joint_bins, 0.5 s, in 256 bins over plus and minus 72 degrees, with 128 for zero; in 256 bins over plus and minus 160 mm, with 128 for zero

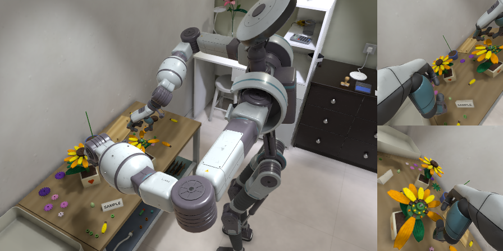R joints 96 28 -105 118 -144 72 -101, 594 67 211, 7 -9 -99, 93 38 3, 17, tips 24 32 133, 26 84 135, 9 54 93. L joints 107 84 -104 112 88 -44 -3, 602 439 303, 0 0 -100, -87 49 0, 14, tips 24 -34 133, 26 -82 135, 9 -54 93. Torso joints 545. Base. Camera -27 1146 1271, 24 -73 -64, -95 -31 0

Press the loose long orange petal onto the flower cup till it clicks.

128 128 128 128 130 129 128 44 128 124 128 128 131 128 128 128 128 128 128 128 128 128 128 128 30 128 128 128 128 128 128 128 128 128 128 128 128 128
